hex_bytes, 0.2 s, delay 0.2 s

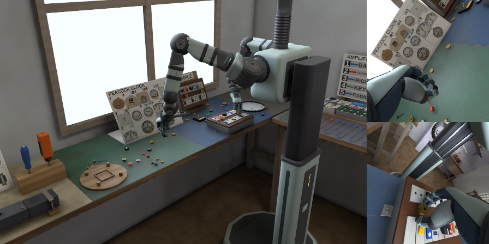R 316 736 1829, -1 100 0, 15 0 -99, 32, tips 13 17 104, 20 62 105, 5 62 105, -8 34 56. L -107 691 1442, 0 100 0, 52 0 -86, 11, tips 14 -27 104, 19 -49 105, 5 -51 105, -8 -36 47. Base. Camera 800, -1 40 92, 100 2 0

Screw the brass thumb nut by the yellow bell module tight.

8067FE801800800800C718017FC8008007F48018007DA8018008008008048017FE800800800FFF800800800800800800800800800800800800800800800
